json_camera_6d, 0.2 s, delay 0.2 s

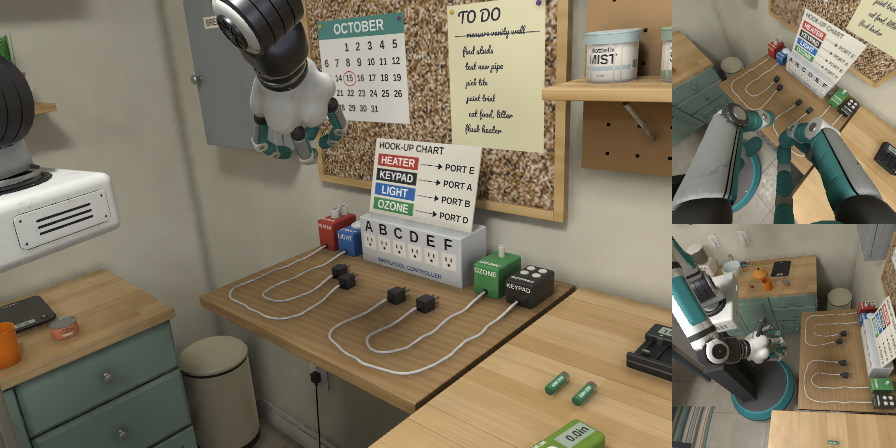R -37 -118 809, 16 38 91, 66 64 -38, 31, tips 0 -31 147, 4 -1 136, 12 16 147, -12 16 147, -35 -12 147. Camera 522, -10 -94 -32
{"arm": {"position": [-0.037, -0.118, 0.809], "rotation": [0.732, -0.664, 0.153, 0.663, 0.643, -0.383], "gripper": 0.031, "thumb": [0.000, -0.031, 0.147], "index": [0.004, -0.001, 0.136], "middle": [0.012, 0.016, 0.147], "ring": [-0.012, 0.016, 0.147], "little": [-0.035, -0.012, 0.147]}}

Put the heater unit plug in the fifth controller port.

{"arm": {"position": [-0.043, -0.123, 0.873], "rotation": [0.749, -0.538, 0.386, 0.661, 0.575, -0.482], "gripper": 0.031, "thumb": [0.000, -0.031, 0.147], "index": [-0.006, 0.002, 0.127], "middle": [0.012, 0.017, 0.147], "ring": [-0.012, 0.017, 0.147], "little": [-0.036, -0.012, 0.148]}}
